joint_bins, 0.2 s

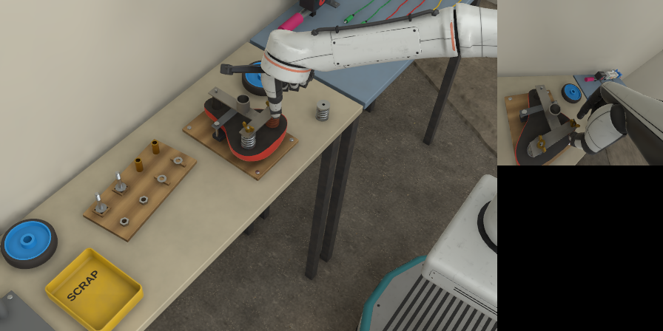R joints -28 13 97 -65 85 73, 609 138 128, 1 -2 -100, 55 -84 2, 19, tips 22 39 177, 22 96 178, 9 62 106, -14 57 94, -30 55 85. Torso joints 399. Base. Camera 54 965 1146, 38 -50 -78, -79 -61 0

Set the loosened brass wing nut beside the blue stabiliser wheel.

127 131 125 123 139 134 23 128 130 128 128 125 128 128 128 128 128 128 128 128 128 128 128 128 128 128
